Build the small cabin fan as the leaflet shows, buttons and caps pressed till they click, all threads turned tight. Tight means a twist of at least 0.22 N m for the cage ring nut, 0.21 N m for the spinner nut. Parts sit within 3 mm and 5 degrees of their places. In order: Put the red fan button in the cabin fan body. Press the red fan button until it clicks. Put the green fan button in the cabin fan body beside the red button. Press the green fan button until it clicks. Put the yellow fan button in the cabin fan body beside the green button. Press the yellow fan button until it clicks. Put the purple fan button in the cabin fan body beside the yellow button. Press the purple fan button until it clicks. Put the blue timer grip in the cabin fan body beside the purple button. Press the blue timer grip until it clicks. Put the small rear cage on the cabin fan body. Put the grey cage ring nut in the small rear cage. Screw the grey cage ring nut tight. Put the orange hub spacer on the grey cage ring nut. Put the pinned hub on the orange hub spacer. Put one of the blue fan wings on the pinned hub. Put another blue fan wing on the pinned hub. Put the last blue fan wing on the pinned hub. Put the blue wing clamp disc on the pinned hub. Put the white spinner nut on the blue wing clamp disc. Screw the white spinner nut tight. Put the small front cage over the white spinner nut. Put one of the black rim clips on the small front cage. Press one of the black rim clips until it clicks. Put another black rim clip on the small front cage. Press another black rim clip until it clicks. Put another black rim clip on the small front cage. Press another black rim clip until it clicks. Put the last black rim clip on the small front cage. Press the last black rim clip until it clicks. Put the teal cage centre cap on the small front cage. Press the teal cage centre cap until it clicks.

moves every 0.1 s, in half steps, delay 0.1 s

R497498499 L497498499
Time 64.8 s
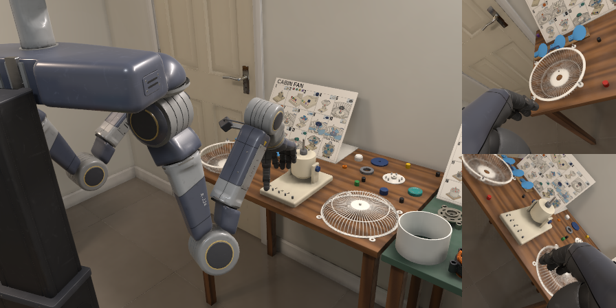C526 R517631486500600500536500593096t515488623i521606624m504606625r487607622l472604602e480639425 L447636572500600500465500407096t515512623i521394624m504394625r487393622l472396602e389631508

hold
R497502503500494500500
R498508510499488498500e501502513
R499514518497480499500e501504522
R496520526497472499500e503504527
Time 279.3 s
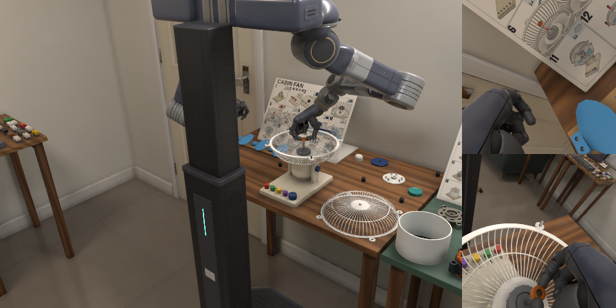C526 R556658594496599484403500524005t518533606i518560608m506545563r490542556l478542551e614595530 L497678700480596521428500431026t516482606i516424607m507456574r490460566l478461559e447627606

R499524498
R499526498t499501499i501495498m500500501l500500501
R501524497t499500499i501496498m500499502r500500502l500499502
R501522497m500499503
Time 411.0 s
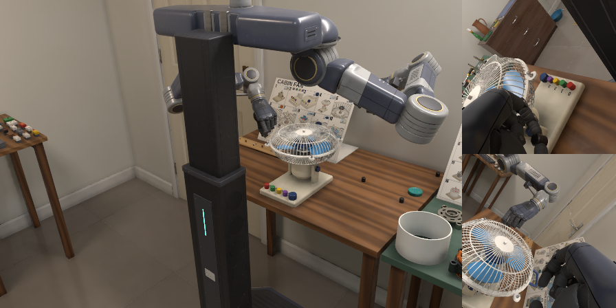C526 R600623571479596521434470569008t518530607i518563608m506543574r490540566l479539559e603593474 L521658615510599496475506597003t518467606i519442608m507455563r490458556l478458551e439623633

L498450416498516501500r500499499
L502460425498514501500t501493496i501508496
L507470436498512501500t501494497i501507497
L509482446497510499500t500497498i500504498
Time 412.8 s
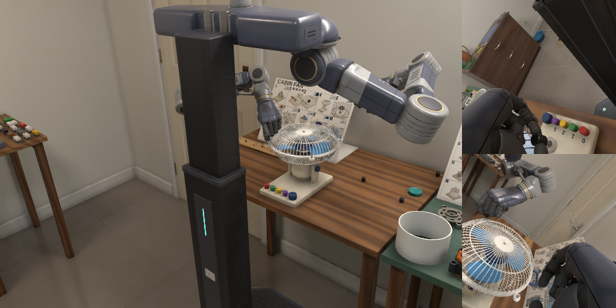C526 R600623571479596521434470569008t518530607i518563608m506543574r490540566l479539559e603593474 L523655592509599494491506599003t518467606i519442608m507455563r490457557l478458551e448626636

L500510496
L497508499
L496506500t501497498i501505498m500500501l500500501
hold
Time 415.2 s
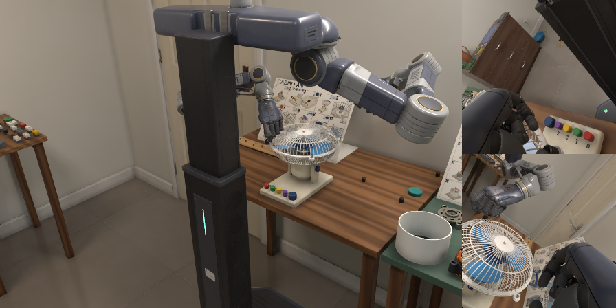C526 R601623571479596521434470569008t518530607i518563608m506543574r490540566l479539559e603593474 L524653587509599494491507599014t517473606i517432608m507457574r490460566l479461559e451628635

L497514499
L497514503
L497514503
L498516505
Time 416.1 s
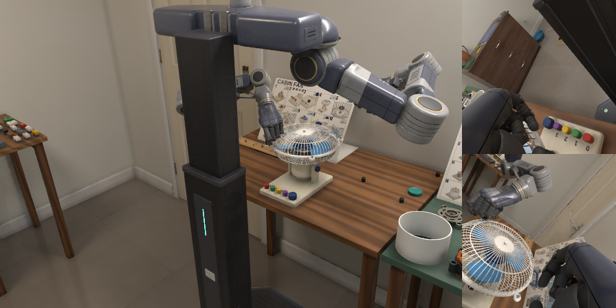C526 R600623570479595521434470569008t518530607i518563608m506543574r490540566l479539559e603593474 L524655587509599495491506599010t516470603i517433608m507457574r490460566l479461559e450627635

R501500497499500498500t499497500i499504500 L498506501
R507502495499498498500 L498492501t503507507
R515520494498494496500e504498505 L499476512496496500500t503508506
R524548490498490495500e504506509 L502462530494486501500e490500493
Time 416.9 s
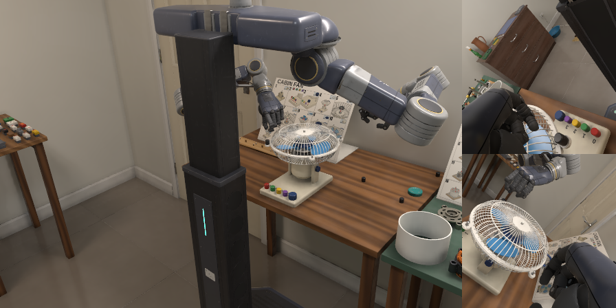C526 R610641566484597517425477562013t517527607i517567608m506543574r490540566l479539559e604597478 L526644599510599489473513596015t518475608i517433608m507457574r490460566l479461559e447626634

R545594474498484490500e509518525 L512458582489468500500
R545592474497484488500e511520530 L512456582489468500500
R544590472497486488500e512518532 L510454578490470498500
R544590472498486490500e513518534 L509454570492470497500
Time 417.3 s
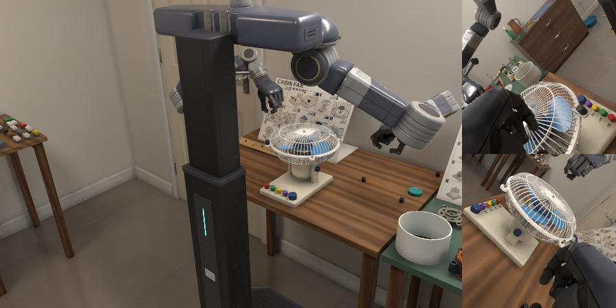C526 R622664559489599513416484552013t517527607i517567608m506543574r490540566l479539559e606602484 L529633619514598483449522583014t517474607i517433608m507457574r490460566l479461559e445623637

R541586473498486490500e514516537 L507456560493472499500
R533578477498488490500e512516536 L506460552493476499500
R529566481499490492500e509514535 L505466546492480497500
R520556485499492494500e506514533 L504472540494484496500
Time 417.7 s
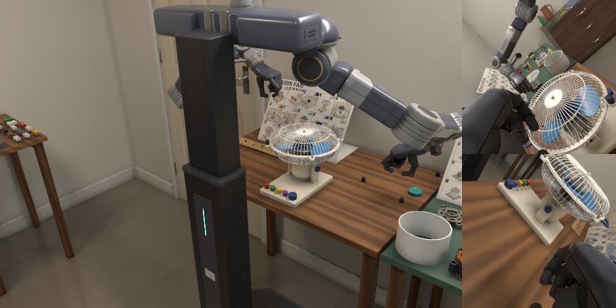C526 R630680555494599511411489545013t517527607i517567608m506543574r490540566l479539559e608606493 L531625631518596481436526572014t517474607i517433608m507457574r490460566l479461559e444620641

R513546490499494494500e505512526 L505484531497486497500
R507536495499494494500 L503498521497490499500
R503522497 L499504512498494501500
R501508497 L497504503500496500500
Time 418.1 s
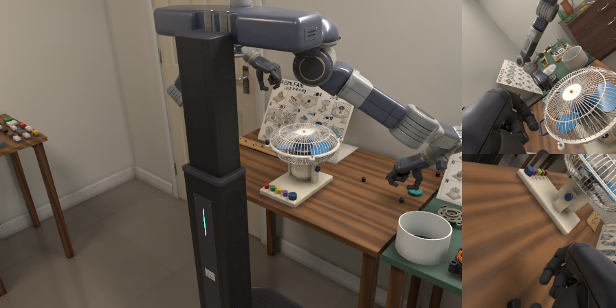C526 R633690553497599511409493541013t517527607i517567608m506543574r490540566l479539559e609608497 L532622637521596480430530565014t517474607i517433608m507457574r490460566l479461559e444619641

L497502499
hold
hold
hold
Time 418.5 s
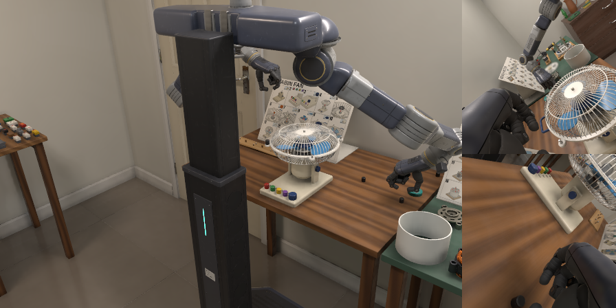C526 R633691553497599511409493541013t517527607i517567608m506543574r490540566l479539559e609608497 L532623637522596480429529564014t517474607i517433608m507457574r490460566l479461559e443620641

hold
R498498501
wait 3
R499512498
R498526496
R497534497
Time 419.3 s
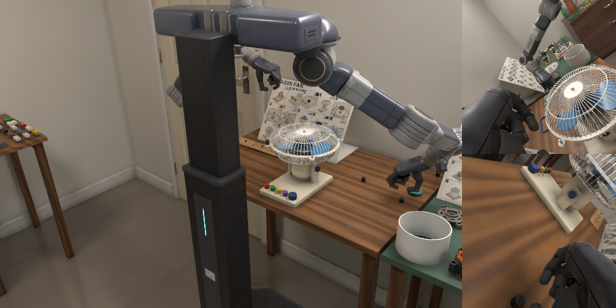C526 R633693553497599511409493541013t517527607i517567608m506543574r490540566l479539559e608609499 L532623637522596480429529564014t517474607i517433608m507457574r490460566l479461559e444620641

R497534497
R497530499
R499522498t501504500i501495500
R499514498t501505500i501494500
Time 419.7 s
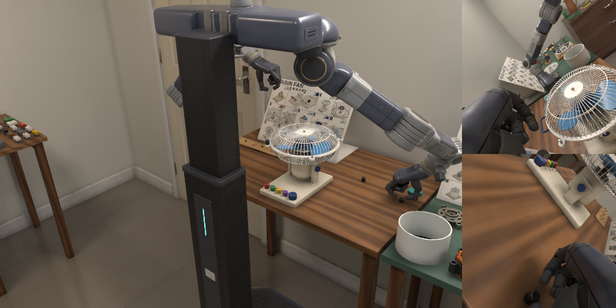C526 R633700553497599511409493541013t517527607i517567608m506543574r490540566l479539559e608612503 L532623637522596480429529564014t517474607i517433608m507457574r490460566l479461559e444620641

R497508499i501494500
Ri501494500
Ri501494500
Ri500497499
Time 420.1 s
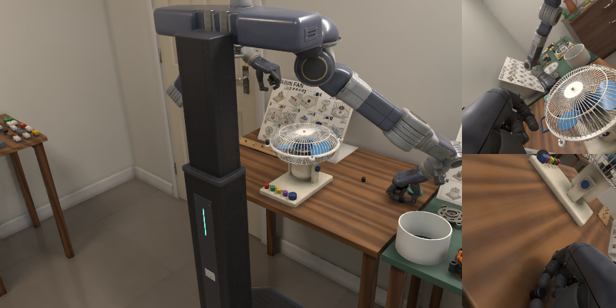C526 R633701553497599511409493541004t518532607i519559609m506543574r490540566l479539559e608613504 L532623637522596480429529564014t517474607i517433608m507457574r490460566l479461559e444620641

Rt500501498i500497498r500500499
Rt501505496i501495496m500500497r500500497l500500497
Rt501508495i502493495
Ri501493496m500500497r500500497
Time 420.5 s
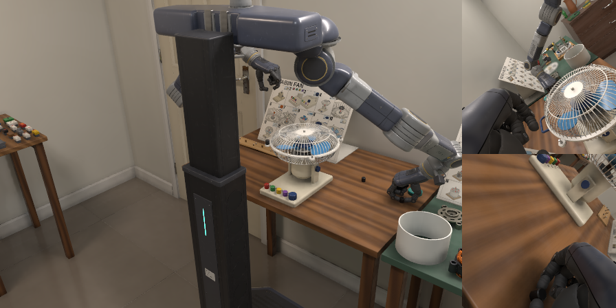C526 R633701553497599511409493541003t518533605i519558607m506543572r490540564l479540558e608613504 L532623637522596480429529564014t517474607i517433608m507457574r490460566l479461559e444620641

Rt500508497i501490496m500500497r500500497l501501498
R497496499m500500497r500500497l501501498
R494480501500498500500m500500497r500500497l500501498
R485460500500496500500m500500497r500500497l500500498e502482469
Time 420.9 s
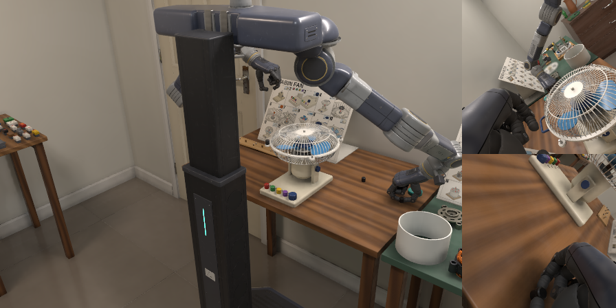C526 R633701553497599511409493541002t518534606i518558608m506543568r490540561l479540555e608612502 L532623637522596480429529564014t517474607i517433608m507457574r490460566l479461559e444620641

R464446503500494500500e493480450
R443440505500492500500i502490494m500500497r500501498l500500498e486482443
R423436508500490500500e481484441
R413432510500490500500e479484443
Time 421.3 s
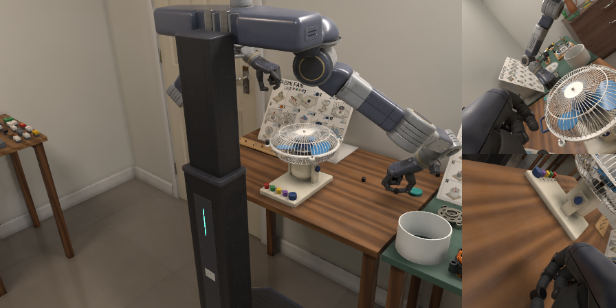C526 R624689554497599510407493536002t518534606i518558608m507543565r491540558l479541553e605608490 L532623637522596480429529564014t517474607i517433608m507457574r490460566l479461559e443620641

R407430512501488502500m500501498r499501499l500501499e482484453
R405432511501488502500e484484463
R403434512501488502500e486484469
R403436512501488502500m500501500r500501499
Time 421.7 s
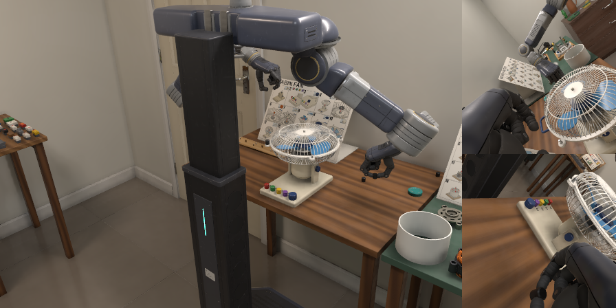C526 R604674556496599510404494528002t518534606i518558608m507544563r490541557l478542552e601604480 L532623637522596480429529564014t517474607i517433608m507457574r490460566l479461559e444620641

R402436510501488502500
R402438510501488502500
R404440510500488500500e506488499
R406442511500488500500e514488507
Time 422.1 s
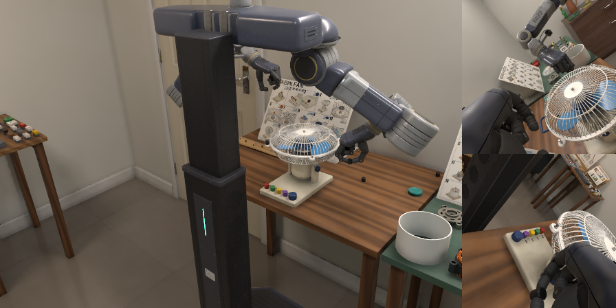C526 R582660558495599510402493519003t518534606i518558608m507545563r490542556l478542551e600602477 L532623637522596480429529564014t517474607i517433608m507457574r490460566l479461559e444620641

R413448510501490502500
R419456509501490502500
R432468508501492502500
R441480506501494502500
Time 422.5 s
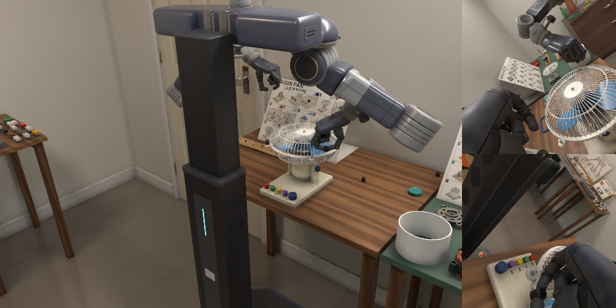C526 R564650560495599510401494511003t518534606i518558608m507545563r490542556l478542551e604602481 L532623637522596480429529564014t517474607i517433608m507457574r490460566l479461559e444620641

R458498503500496500500 L499498498
R474510501500496500500
R487510499
hold
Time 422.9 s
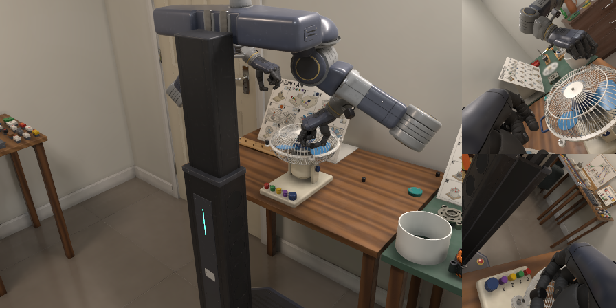C526 R556650561494599509401493508003t518534606i518558608m507545563r490542556l478542551e604604484 L532623637522596480429529564014t517474607i517433608m507457574r490460566l479461559e444620641

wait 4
R499500498
hold
hold
R508512492
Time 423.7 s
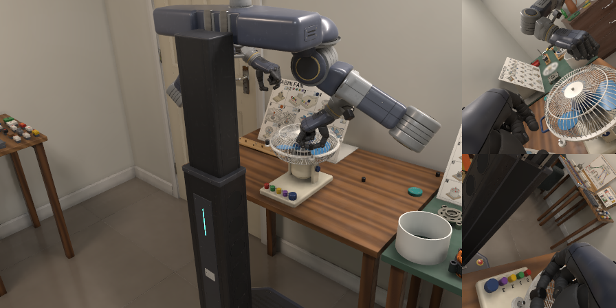C526 R556650561494599509401493508003t518534606i518558608m507545563r490542556l478542551e604604484 L532623637522596480429529564014t517474607i517433608m507457574r490460566l479461559e444620641

R513524490
R508522494
R498514501
R495508504
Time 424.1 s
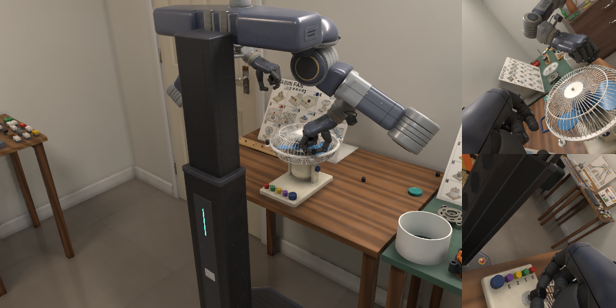C526 R558654560494599509401493508003t518534606i518558608m507545563r490542556l478542551e603604482 L532623637522596480429529564014t517474607i517433608m507457574r490460566l479461559e444620641

R493508505
R496510502
R499510498
R500508496
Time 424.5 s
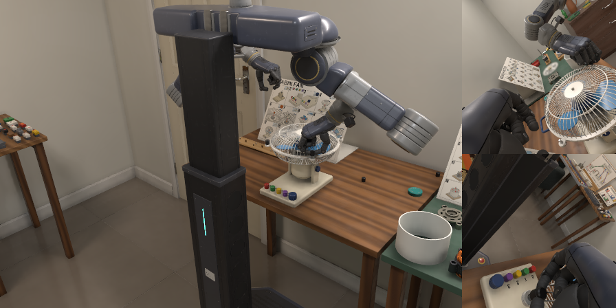C526 R557656561494599509401493508003t518534606i518558608m507545563r490542556l478542551e603605483 L532623637522596480429530564014t517474607i517433608m507457574r490460566l479461559e444620641

hold
hold
Rt501505498i502492496r500501500
Rt500502499i500497499
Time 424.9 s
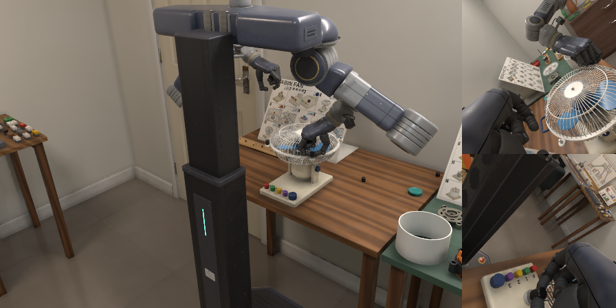C526 R557657561494599509401493508003t517534606i518558608m507545563r490542556l478542551e602605483 L532623637522596480429530564014t517474607i517433608m507457574r490460566l479461559e444620641

Rt500499500i500501500r500499500
Rt500497501i499502500r500499500
Rt500496500i500503499
Rt500496499i500504499
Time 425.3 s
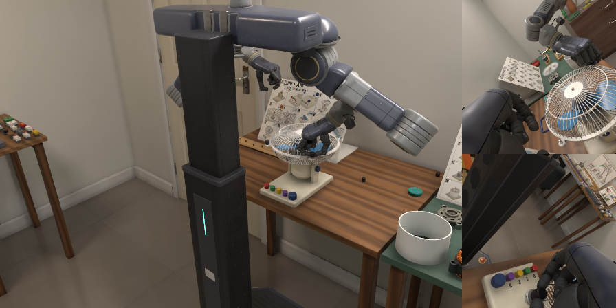C526 R557657560494599509401493508007t517531607i518560608m507545563r490542556l478542551e602605483 L532623637522596480429529564014t517474607i517433608m507457574r490460566l479461559e444620641

Rt500495500i499507499m500499505r500500503l500499501
Rt500497500m500499506r500499504l501498505
Rm500500506r500499507l500499504
Rm500500506l500499503
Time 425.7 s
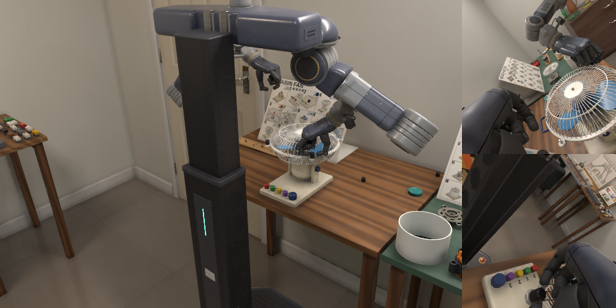C526 R557657560494599509401493508014t517526606i517567607m507544569r490541561l479540555e602605483 L532623637522596480429529564014t517474607i517433608m507457574r490460566l479461559e444620641

R499498498m500499505r500500504l500500502
R499490498
R497484499m500500502r500500502l500500502
R493484499
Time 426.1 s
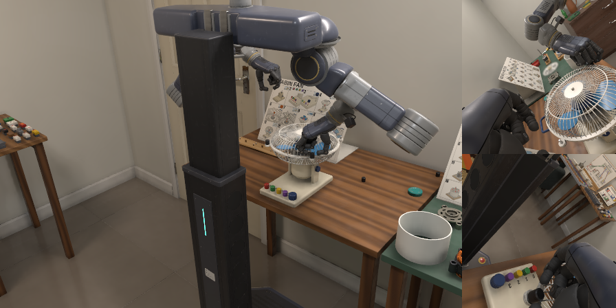C526 R557655560494599509401493508014t518526606i517567607m507543574r490541565l478540557e603605483 L532623637522596480429529564014t517474607i517433608m507457574r490460566l479461559e444620641

R487486499l500500502
R478492501
R472500501l501500501
R479508498l501499501
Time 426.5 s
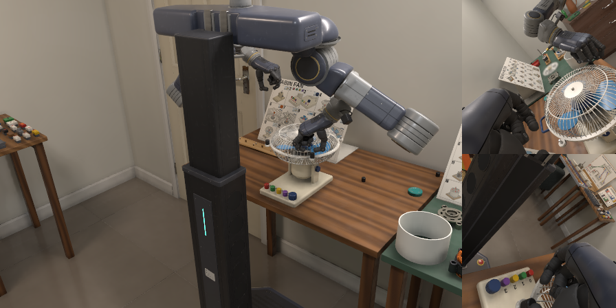C526 R553653561494599509401493508014t518526606i517567607m507544574r490541566l478540559e603606484 L532623637522596480429529564014t517474607i517433608m507457574r490460566l479461559e444620641

R492512497
R501514497
R504514498
R502516499t500499502
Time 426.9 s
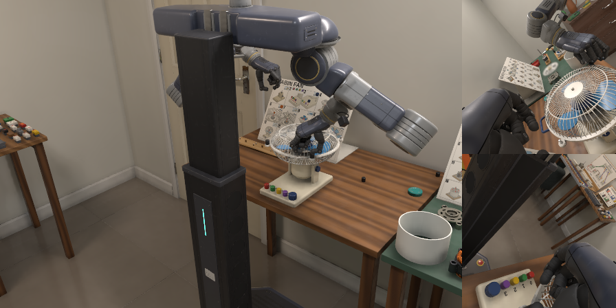C526 R553655560494599510401493508012t517528604i517567607m507544574r490541566l479539560e603606484 L532623637522596480429529564014t517474607i517433608m507457574r490460566l479461559e444620641

R502516499t500498503
R502514499t500498504
R502514499t501497505
Rt501496506
Rt501495507
R502510499t501494507
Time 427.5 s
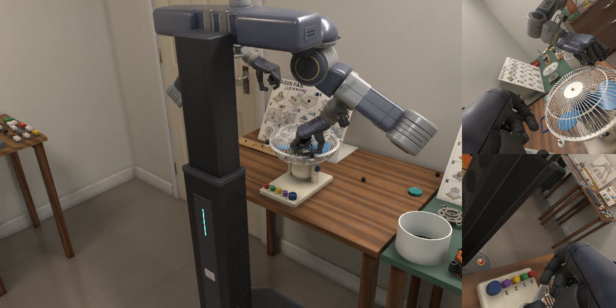C526 R553655560495599510401494508011t517529603i517567607m507544574r490541566l479539560e603606484 L532623637522596480429530564014t517474607i517433608m507457574r490460566l479461559e444620641

R502494499
R508478499501504502500t501493507
R539476498505512502500
R572482499509522500500t500500499
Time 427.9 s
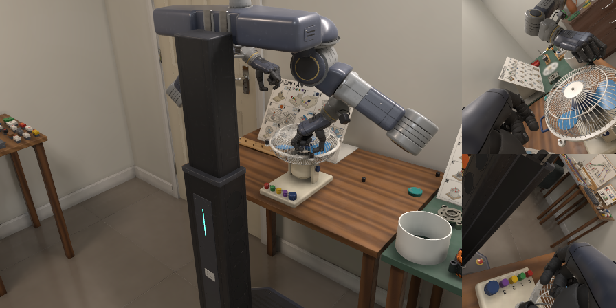C526 R556652561495599511401493512017t518523611i517567607m507544574r490541566l479539560e602604481 L532623637522596480429530564014t517474607i517433608m507457574r490460566l479461559e444620641

R592494501510530498500t499503496e469480448
R603506505512534497500e466488458
R610516511512534497500
R609520515511534495500t500501499
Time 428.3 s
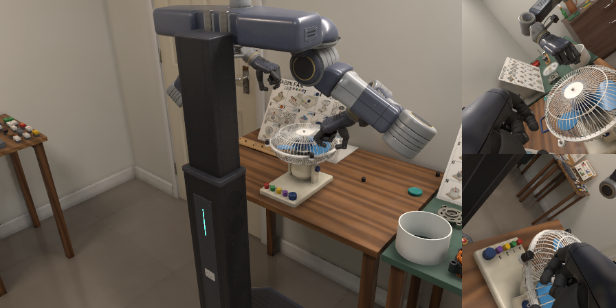C526 R582653563501598521408492538014t517526607i517567607m507544574r490541566l479539560e595602472 L532623637522596480429529564014t517474607i517433608m507457574r490460566l479461559e444620641

R606524517512536493500
R604528518512536493500
R603530520511536491500e493520510
R602530523509536490500e500518515
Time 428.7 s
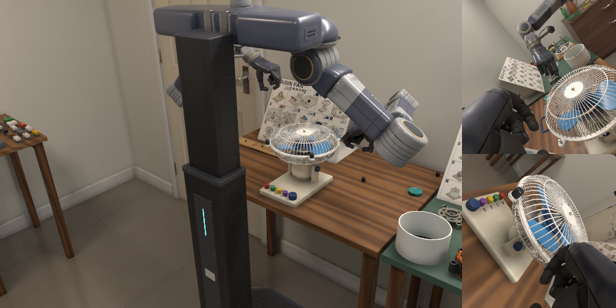C526 R603658568511596527419492558014t517527606i517567607m507544574r490541566l479539560e591607472 L532623637522596480429529564014t517474607i517433608m507457574r490460566l479461559e444620641

R601532526509536490500e502522519
R599534526510536489500e502526523
R598534529510538489500e503526527
R599534531508538488500
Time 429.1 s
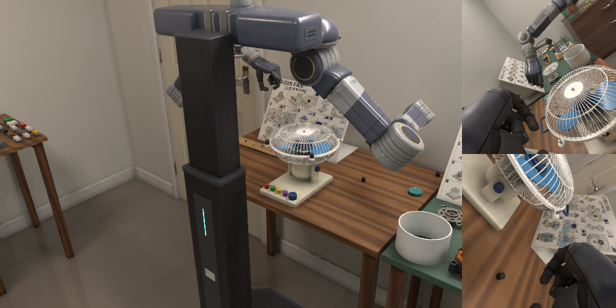C526 R626666574525592529438493578014t517527606i517567607m507544574r490541566l479539560e591612477 L532623637522596480429529564014t517474607i517433608m507457574r490460566l479461559e444619641

R597536532507538486500
R597536532507538486500
R596536534507538486500e522518545
R596536534504538485500e528512549
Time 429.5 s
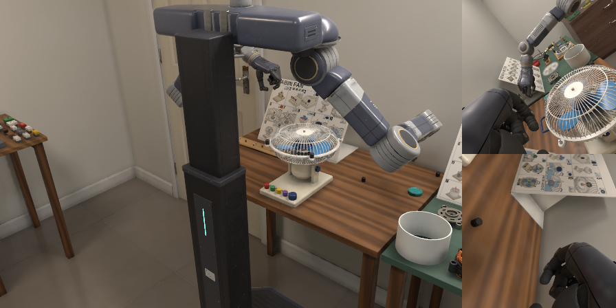C526 R649674581541588523462493592014t517527606i517567607m507544574r490541566l479539560e595617486 L532623637522596480429529564014t517474607i517433608m507457574r490460566l479461559e444620641

R596534534504538485500e529510555
R591534534504536485500e529508561
R584532533502534486500
R574530529501532487500
